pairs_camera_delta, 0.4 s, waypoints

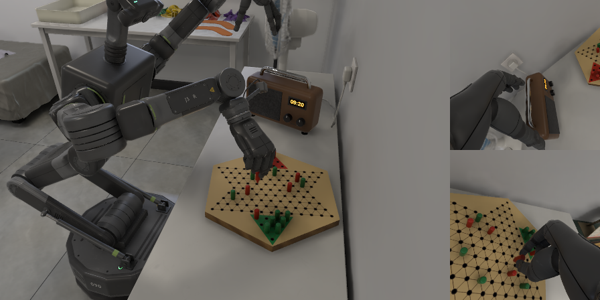R 82 53 851, 0 82 57, 64 44 -63, 0, tips 15 35 124, 16 57 125, 7 44 64, -10 41 57, -22 41 51. L 91 -359 1032, 0 82 57, -96 -17 24, 96, tips 15 12 123, 21 -106 124, 4 -106 125, -13 -107 122, -28 -104 102. Base. Camera 625, 0 -82 -57

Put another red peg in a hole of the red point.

R: position x=+8 y=-47 z=+67 rotation rx=+0.0 ry=+0.0 rz=+0.1 grip=-1 thumb thumb_x=+2 thumb_y=+11 thumb_z=-3 index index_x=+2 index_y=-11 index_z=-4 middle middle_x=+0 middle_y=+1 middle_z=-1 ring ring_x=-1 ring_y=+1 ring_z=+0 little little_x=+0 little_y=+1 little_z=-1 | L: position x=+0 y=+0 z=+1 | base forward=+0 left=+0 turn_left=+0.0
